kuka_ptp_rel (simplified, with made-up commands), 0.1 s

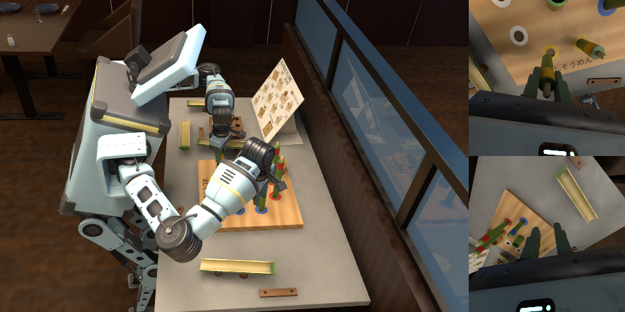R joints 112 75 -62 111 -80 105 -98, 431 -396 320, 14 11 -98, -68 -71 -18, 26. L joints 111 14 -89 110 89 -91 58, 383 -2 165, 0 0 -100, -60 -80 0, 25. Torso joints 441. Base. Camera 134 -1195 1193, 19 74 -64, 98 -21 5

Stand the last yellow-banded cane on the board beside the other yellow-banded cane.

R: PTP_REL {A1 -0.02, A2 0.02, A3 0.00, A4 -0.03, A5 0.00, A6 -0.02, A7 -0.06}
L: PTP_REL {A1 -0.28, A2 -0.46, A3 -0.24, A4 -0.33, A5 -0.36, A6 0.18, A7 0.13}
L: GRIP(0.4)
